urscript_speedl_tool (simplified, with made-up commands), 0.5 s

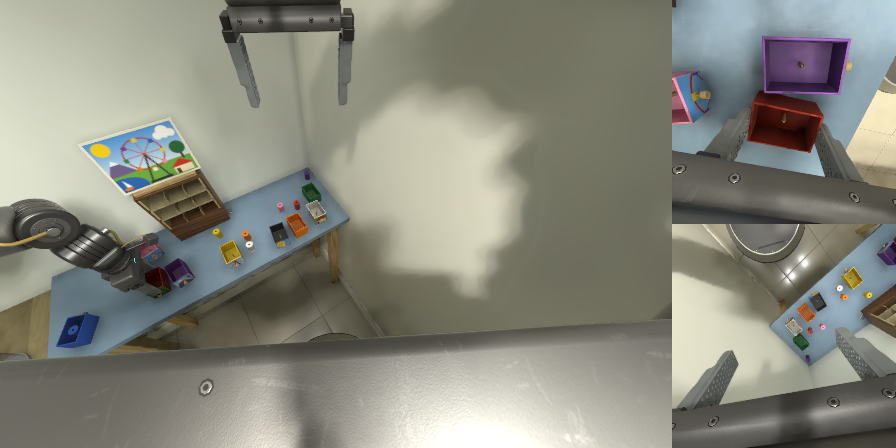R -52 158 317, 0 100 0, -100 0 -6, 110. L -528 628 220, 0 100 -1, 54 0 -84, 69. Base. Camera 672, 0 84 55, 100 0 0

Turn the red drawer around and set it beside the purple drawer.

right: speedl(in_tool([0.000, 0.000, 0.000, 0.00, 0.00, 0.00]), a=5)
right: rq_move(0)
left: speedl(in_tool([0.000, 0.000, 0.003, 0.00, 0.00, 0.00]), a=5)
left: rq_move(62)
set_base([0.000, 0.000, 0.000])
